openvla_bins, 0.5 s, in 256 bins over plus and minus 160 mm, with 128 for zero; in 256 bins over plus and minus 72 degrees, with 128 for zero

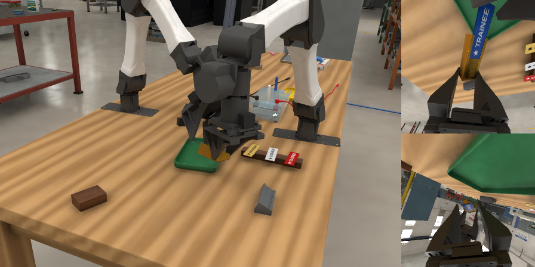R -5 15 902, 8 83 -56, 77 31 56, 42. L 46 45 811, -1 95 32, 85 -16 51, 36. Camera 454, 4 -91 -41

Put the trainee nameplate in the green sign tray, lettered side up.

130 129 125 128 128 128 130 128 128 128 128 128 128 88
